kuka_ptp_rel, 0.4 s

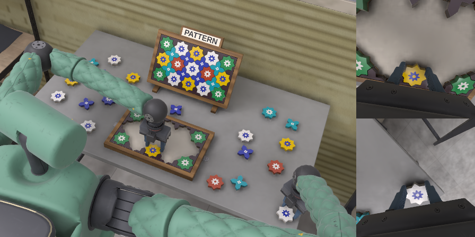R joints 29 117 -60 121 -83 54 -132, 400 -718 20, 0 0 -100, -63 -78 0, 46. L joints 86 13 -96 117 -97 86 -82, 517 -169 29, 0 0 -100, -13 -99 0, 53. Torso joints 573. Base. Camera -447 -474 1384, 63 14 -76, 27 -96 4

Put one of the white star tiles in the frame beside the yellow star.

R: PTP_REL {A1 0.70, A2 1.74, A3 3.12, A4 2.09, A5 1.45, A6 2.97, A7 0.30}
R: GRIP(36.9)
L: PTP_REL {A1 1.46, A2 1.89, A3 1.60, A4 1.16, A5 2.17, A6 1.06, A7 -0.95}
L: GRIP(59.2)
